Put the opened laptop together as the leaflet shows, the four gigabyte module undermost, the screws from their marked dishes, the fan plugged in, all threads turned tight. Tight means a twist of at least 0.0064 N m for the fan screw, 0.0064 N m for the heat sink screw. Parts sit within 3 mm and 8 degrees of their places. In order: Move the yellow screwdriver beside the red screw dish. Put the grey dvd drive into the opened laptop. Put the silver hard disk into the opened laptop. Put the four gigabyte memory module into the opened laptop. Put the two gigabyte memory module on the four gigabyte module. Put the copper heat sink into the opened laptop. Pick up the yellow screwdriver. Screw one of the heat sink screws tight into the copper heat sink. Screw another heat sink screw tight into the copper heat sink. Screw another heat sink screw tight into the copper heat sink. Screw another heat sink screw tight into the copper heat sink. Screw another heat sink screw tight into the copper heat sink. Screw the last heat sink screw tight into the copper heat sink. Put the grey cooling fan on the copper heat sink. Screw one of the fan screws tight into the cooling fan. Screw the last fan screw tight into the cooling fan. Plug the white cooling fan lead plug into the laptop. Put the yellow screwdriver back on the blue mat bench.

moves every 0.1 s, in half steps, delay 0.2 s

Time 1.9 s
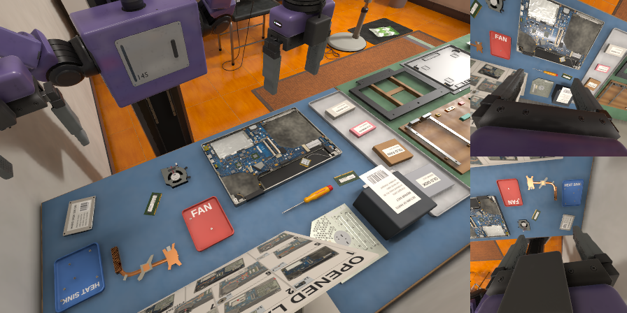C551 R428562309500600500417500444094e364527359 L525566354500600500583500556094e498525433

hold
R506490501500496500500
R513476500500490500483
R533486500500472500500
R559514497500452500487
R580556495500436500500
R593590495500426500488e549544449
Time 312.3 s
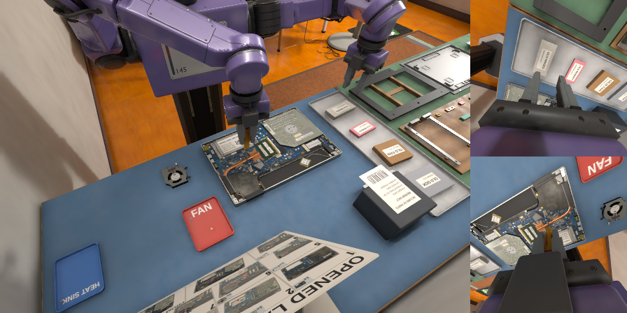C551 R503611357500600500405500469016e426530377 L587615411500600500564500423034e589582491

R498498497500330500500e479562445
R500500497500330500500
R500500497500330500500e487570451
R500500497500332500500
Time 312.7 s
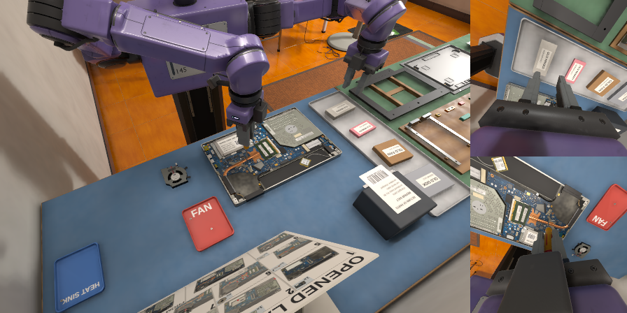C551 R503611357500600500465500406016e421538368 L587615411500600500564500423034e589582491

R500500497500332500500e493570462
R500500497500332500500
R502500499500330500500e499570470
R502500499500330500500
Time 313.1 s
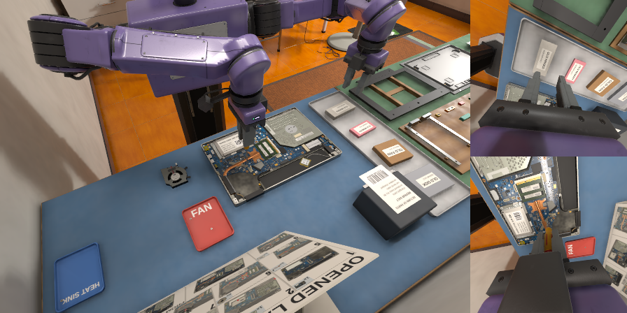C551 R503611357500600501552500414016e419548361 L587615411500600500564500423034e589582491

R503500500500330500500e504572476
R502500499500332500500
R503500500500332500500e508572484
R500500500500332500500
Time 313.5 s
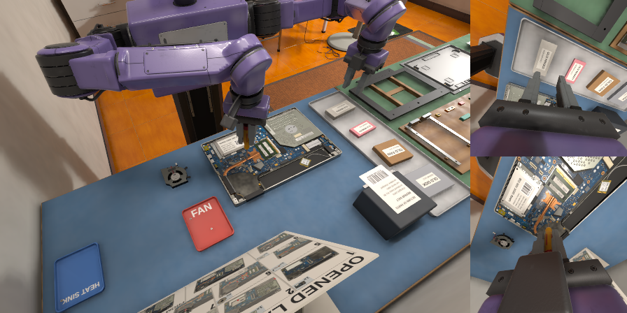C551 R503611356500600501599500487016e420559357 L587615411500600500564500423034e589582491

R501500502500330500500e511570491
R501500502500330500500
R501504502500330500500e518576496
R501508502500338500500
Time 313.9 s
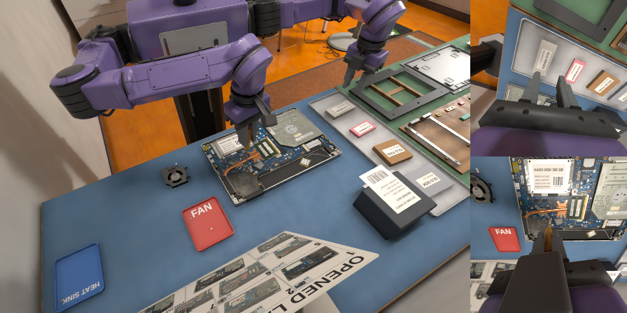C551 R503611356499600500572500569016e421569355 L587615411500600500564500423034e589582491

R501514502500380500500
R500516500500438500500
R498512501500520500500
R500506500500588500500e489472499
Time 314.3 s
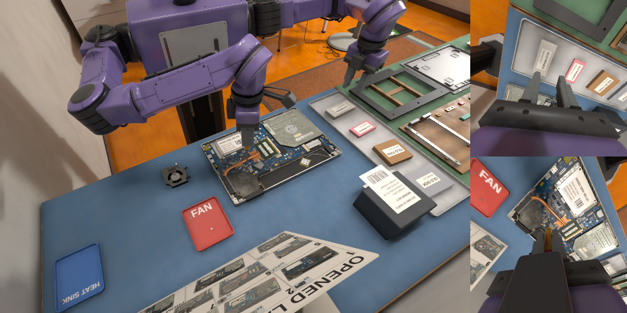C551 R504611357500600500496500600016e423580354 L587615411500600500564500423034e589582491

R499504498500636500500 Le500502500
R499504498500660500500e484446500
R498504497500668500500
R498504497500670500500
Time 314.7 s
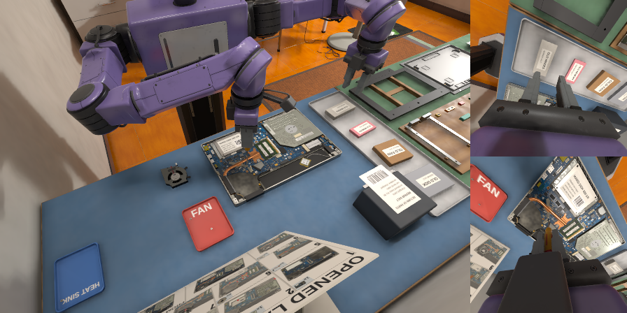C551 R504613357500600500520500598016e422578354 L587615411500600500564500423034e589583491

R497504500500670500500e489432509
R497504500500672500500
R497504500500672500500e491436515
R497504500500672500500
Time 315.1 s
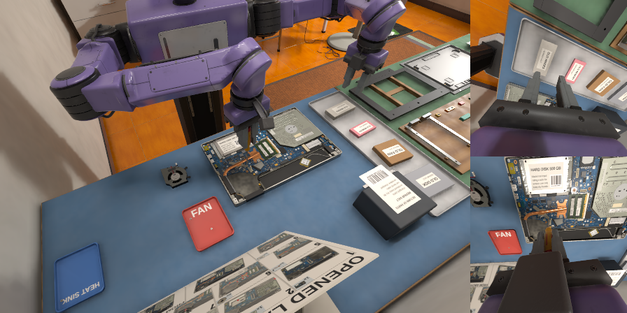C551 R503613356500600500588500547016e420567355 L587615411500600500564500423034e589582491

R497504500501672502500e499436521
R497504500501672502500
R498504501501672502500e504436528
R498504501500672500500
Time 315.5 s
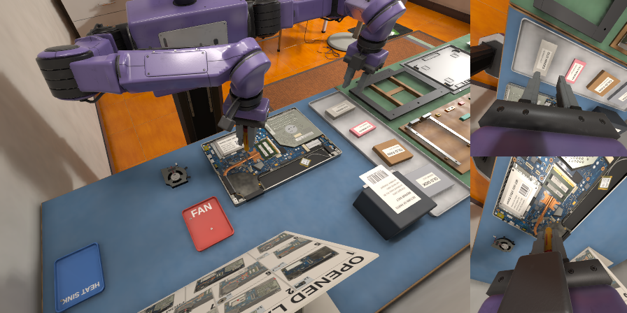C551 R503613356500600500592500461016e419557357 L587615411500600500564500423034e589582491

R498504501500672500500e507436535
R500504503500672500500
R500504503500672500500e515438544
R501504502500672500500
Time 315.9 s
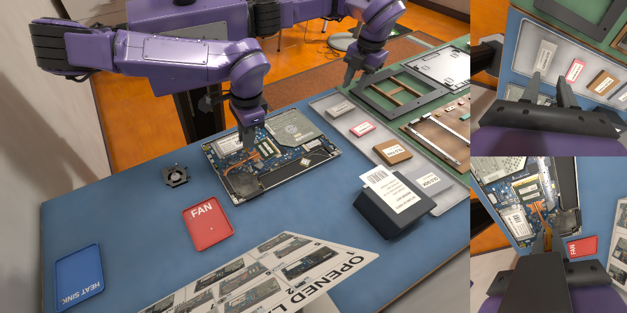C551 R503613357500600500526500404016e420547362 L587615411500600500564500423034e589582491

R501504502500672500500e522442551
R501504502500672500500
R500504500500672500500
R500504500500672500500e534450562
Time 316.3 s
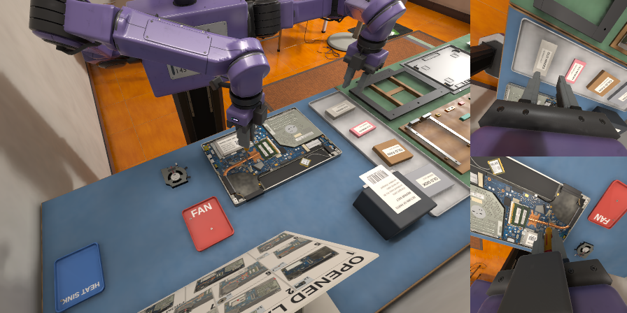C551 R503613357500600500441500419016e423537369 L587615411500600500564500423034e589582491

R502504499500672500500
R502504499500672500500
R502504499500672500500e542466569
R502504499500672500500
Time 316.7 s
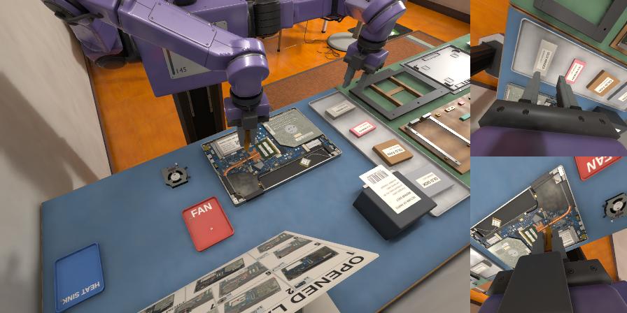C551 R503613357500600500400500496016e427529378 L587615411500600500564500423034e589582491

R502504499500672500500
R500504497500664500500e545484567
R499504498500622500500
R500504500
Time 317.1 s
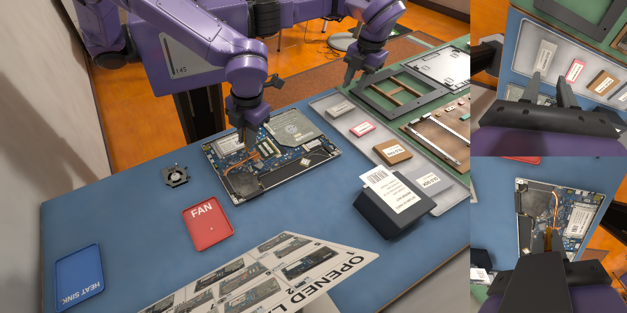C551 R504613357500600500435500576016e434524389 L587615411500600500564500423034e589582491

R500504500498532501500
hold
hold
hold
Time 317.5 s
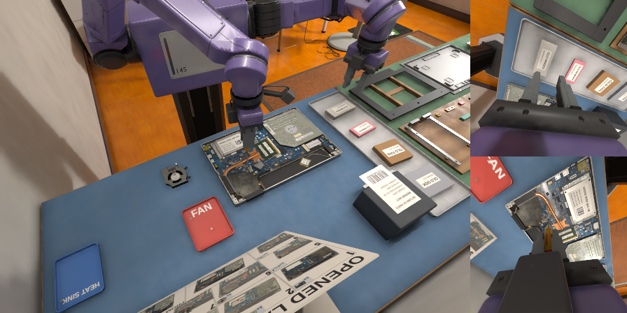C551 R504613357500600500481500598016e438523395 L587615411500600500564500423034e589582491

R500494500500450500500
R498486501500400500500
R498486501500358500500e456510441
R497488500500340500500e451518429
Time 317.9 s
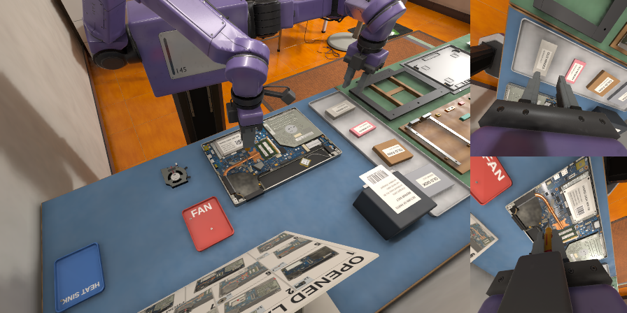C551 R504613357500600500479500598016e438523395 L587615411500600500564500423034e589582491

R497494500503334500500e453528425
R497498500501332502500
R499498498500332500500e460540430
R499500498500332500500
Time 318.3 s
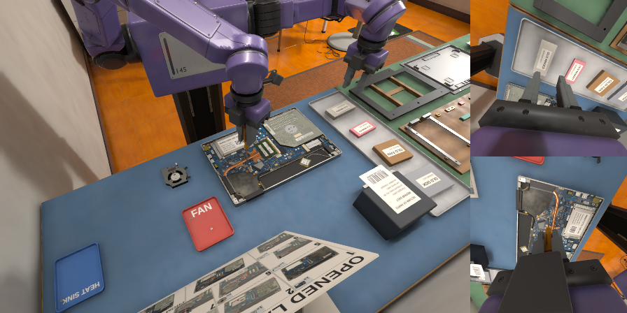C551 R503611357500600500416500554016e431525386 L587615411500600500564500423034e589582491

R497500500502332499500
R496500498500332500500e468554436
R498500497500330500500
R498500497500330500500e474562441
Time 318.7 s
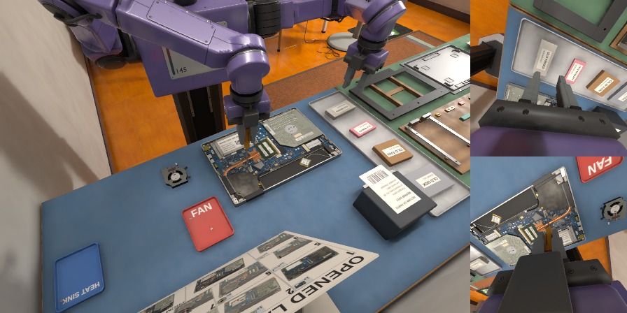C551 R503611357500600500405500469016e425531376 L587615411500600500564500423034e589582491

R500498497500330500500
R500500497500332500500e484566451
R500500497500332500500
R500500497500332500500e491570459
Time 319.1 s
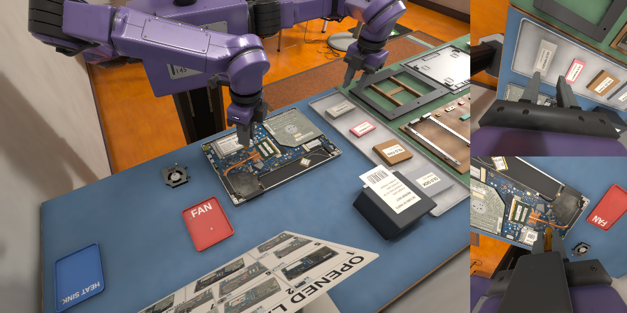C551 R503611357500600500466500406016e421540367 L587615411500600500564500423034e589582491

R500500497500332500500
R500500497500330500500e497572467
R502500499500330500500
R502500499500330500500e501572476
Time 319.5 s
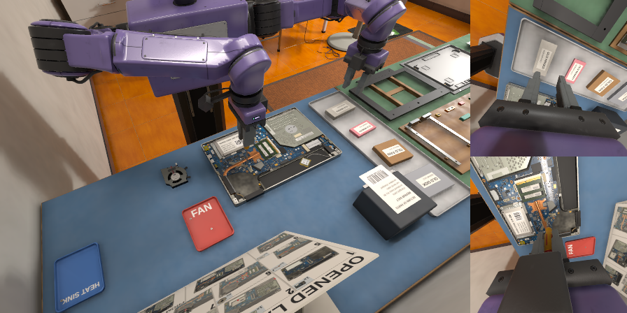C551 R503611357500600500552500414016e419550360 L587615411500600500564500423034e589582491

R502500499500332500500
R502500499500332500500e509574483
R503500500500332500500
R501500502500330500500
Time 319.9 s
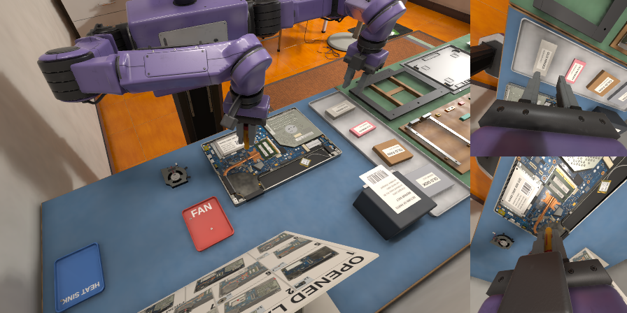C551 R503611356500600500599500487016e420560356 L587615411500600500564500423034e589582491

R501500502500330500500e515570493
R500502503500330500500
R500504503500330500500e519578498
R500508500500340500500
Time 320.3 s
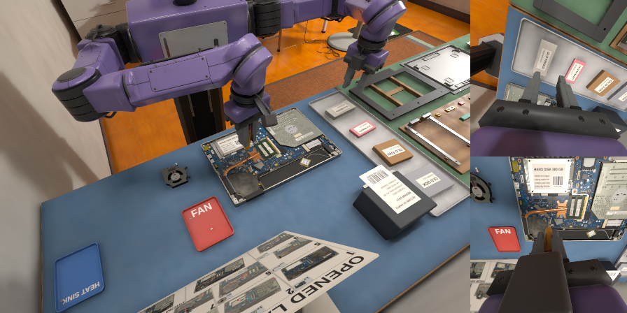C551 R504611356500600500572500569016e421571354 L587615411500600500564500423034e589582491

R500512500500382500500
R500516500500438500500
R500512500500518500500
R500508500500588500500e490472497
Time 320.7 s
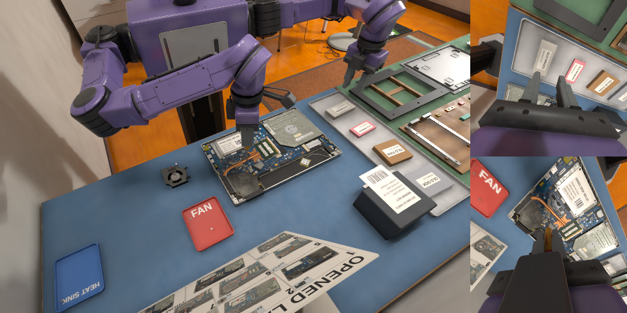C551 R504612357500600500496500600016e424582354 L587615411500600500564500423034e589582491

R499504498500636500500e485450497
R499504498500660500500
R499504498500668500500e483434501
R499504498500670500500
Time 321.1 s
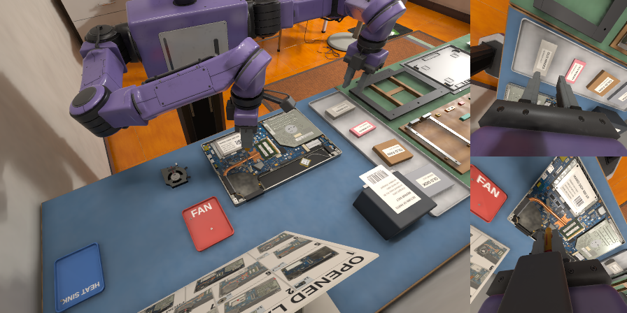C551 R504613357500600500520500598016e423580354 L587615411500600500564500423034e589582491

R499504498500670500500e488434507
R499504498501670502500
R497504500501672502500e491438512
R497504500500672500500
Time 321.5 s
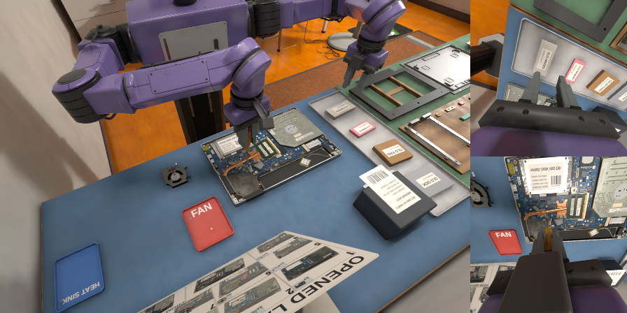C551 R503613356500600500588500547016e420569355 L587615411500600500564500423034e589582491

R497504500500672500500e494438518
R497504500500672500500
R498504501500672500500e500436526
R498504501500672500500
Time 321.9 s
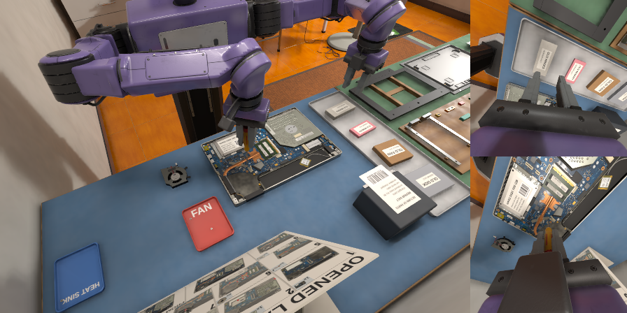C551 R503613356500600500592500460016e419559357 L587615411500600500564500423034e589582491

R498504501500670500500e508436532
R498504501500670500500
R500504503500670500500e514436540
R501504502500672500500
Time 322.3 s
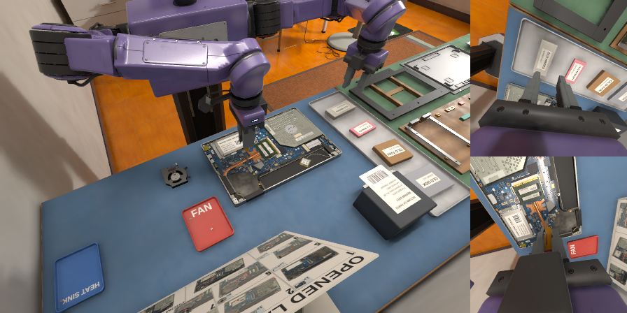C551 R503613357500600500526500403016e420549361 L587615411500600500564500423034e589582491

R501504502500672500500e521440550
R501504502502672499500
R500504500500670500500
R502504499500670500500e533448561
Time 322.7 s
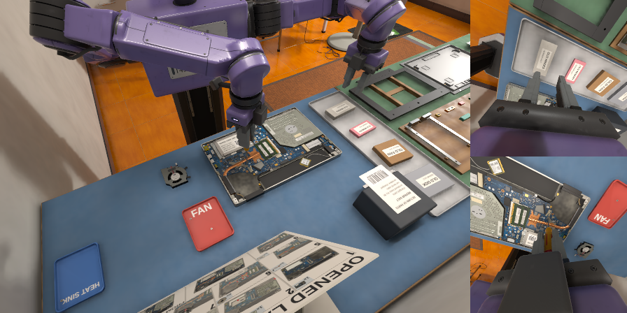C551 R503613357500600500441500420016e422538368 L587615411500600500564500423034e589582491

R502504499500670500500
R502504499500672500500e538460564
R502504499500672500500
R502504499500672500500
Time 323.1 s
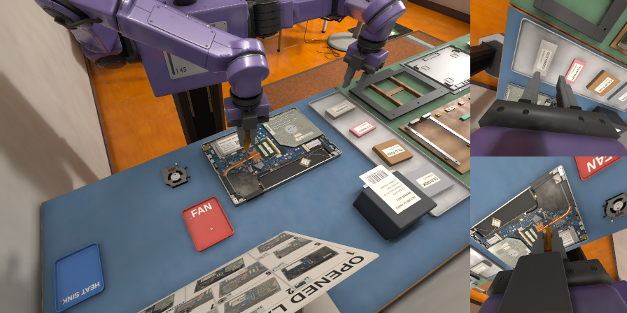C551 R503613357500600500400500496016e426530377 L587615411500600500564500423034e589582491

R502504499498670501500e546472571
R502504499498662501500
R500504500498620501500
R499504498500572500500
